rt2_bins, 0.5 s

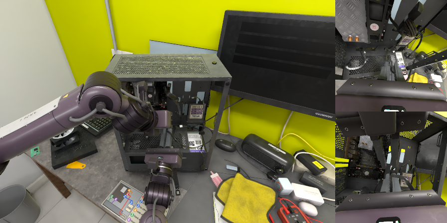R 559 0 267, 94 -14 30, -22 -94 26, 5. L 558 13 307, 64 -33 -69, -22 -94 25, 16. Base. Head 0 38. Camera 142 1 681, 79 0 -61, 0 -100 0

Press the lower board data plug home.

0 128 128 128 128 128 128 255 128 128 128 128 128 128 219 128 128 128 128 128
